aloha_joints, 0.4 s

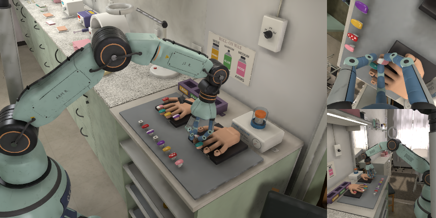R joints -6 40 68 -5 76 -14, 544 36 952, -21 -10 -97, 90 36 -23, 20, tips 0 -21 147, 15 6 147, -15 6 147. Torso joints 255. Base. Camera 287 -707 1619, 15 80 -58, 98 -18 -1
[-0.098, 0.692, 1.193, -0.092, 1.327, -0.249, 0.14, 0.000, -0.021, 0.147, 0.015, 0.006, 0.147, -0.015, 0.006, 0.147, 0.255, 0.000, 0.000, 0.000]

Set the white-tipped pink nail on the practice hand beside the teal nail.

[-0.098, 0.693, 1.193, -0.091, 1.326, -0.249, 0.18, 0.000, -0.024, 0.147, 0.019, 0.008, 0.147, -0.018, 0.008, 0.147, 0.255, 0.000, 0.000, 0.000]
